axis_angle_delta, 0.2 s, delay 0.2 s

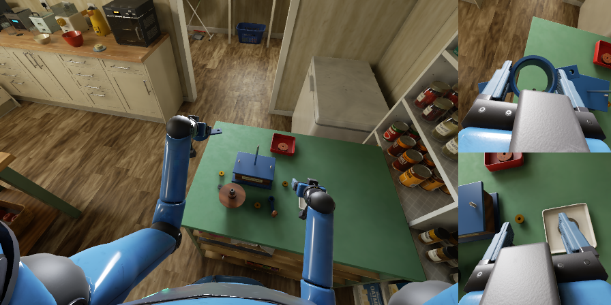R 519 -291 136, 70 -12 -71, -17 -99 0, 78. L 658 160 302, 70 -7 -71, -10 -100 0, 74. Base. Camera 106 4 864, 61 4 -79, 6 -100 0

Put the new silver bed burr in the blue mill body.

right position: 0.0 0.0 0.0
left position: -0.1 0.0 0.1; rotation: -0.04 -0.86 -0.50 0.2; gripper: 6.0
base: 0.2 1.3 -9.0
